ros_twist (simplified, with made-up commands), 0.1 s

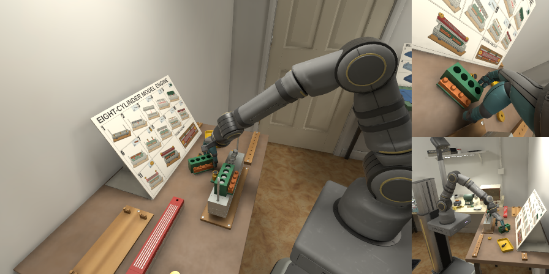R 531 71 43, 0 0 -100, 89 -45 0, 66, tips 13 0 104, 20 78 105, 6 79 105. Base. Camera 151 532 521, 55 -63 -54, -76 -65 -1

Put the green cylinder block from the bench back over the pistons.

twist: {linear: {x: 0.009, y: 0.024, z: 0.001}, angular: {x: 0.00, y: 0.00, z: 0.00}}
gripper: {position: 0.066}
thumb: {thumb_x: 0.000, thumb_y: 0.000, thumb_z: 0.000}
index: {index_x: 0.000, index_y: 0.000, index_z: 0.000}
middle: {middle_x: 0.000, middle_y: 0.000, middle_z: 0.000}
cmd_vel: {linear: {x: 0.000, y: 0.000}, angular: {z: 0.00}}
